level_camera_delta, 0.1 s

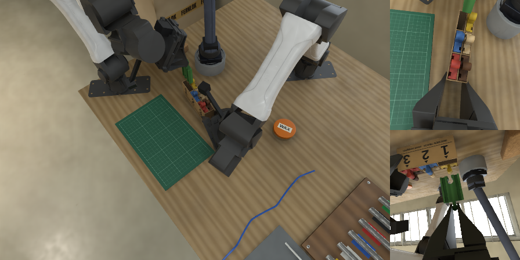R -49 491 463, 72 55 42, -51 0 86, 10. L 16 618 380, -32 78 54, 87 1 50, 32. Camera 647, -3 88 47, 100 4 0

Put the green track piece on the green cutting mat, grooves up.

R500499501500500500497 L500500500500500500499
